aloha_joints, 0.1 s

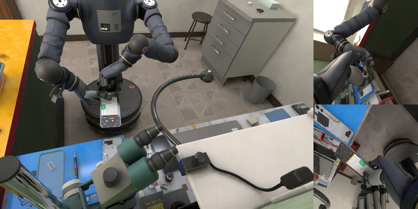R joints 55 19 -20 80 77 -103 133, 609 -79 892, 7 99 -14, -4 -14 -99, 1, tips 18 53 119, 21 68 128, 4 70 126, -12 68 123, -30 65 111. L joints 71 9 -49 83 72 -79 -44, 585 -71 899, 36 -9 -93, 12 99 -5, 25, tips 15 -22 124, 21 -82 125, 6 -44 74, -10 -40 66, -21 -39 60. Torso joints 516. Camera 1109 -124 1427, -59 31 -74, 31 94 14
[1.237, 0.163, -0.847, 1.442, 1.260, -1.383, -0.768, 0.26, 0.015, -0.022, 0.124, 0.021, -0.082, 0.125, 0.006, -0.044, 0.074, -0.010, -0.040, 0.066, -0.021, -0.039, 0.060, 0.959, 0.337, -0.347, 1.392, 1.349, -1.796, 2.313, 0.01, 0.018, 0.053, 0.119, 0.021, 0.068, 0.128, 0.004, 0.070, 0.126, -0.012, 0.068, 0.123, -0.030, 0.065, 0.111, 0.516]

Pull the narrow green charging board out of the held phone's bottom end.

[1.222, 0.169, -0.851, 1.452, 1.254, -1.375, -0.769, 0.26, 0.015, -0.022, 0.124, 0.021, -0.081, 0.125, 0.006, -0.043, 0.074, -0.010, -0.040, 0.066, -0.021, -0.039, 0.060, 0.959, 0.337, -0.346, 1.394, 1.349, -1.795, 2.313, 0.00, 0.020, 0.072, 0.106, 0.021, 0.048, 0.123, 0.004, 0.070, 0.125, -0.008, 0.065, 0.122, -0.030, 0.064, 0.110, 0.516]
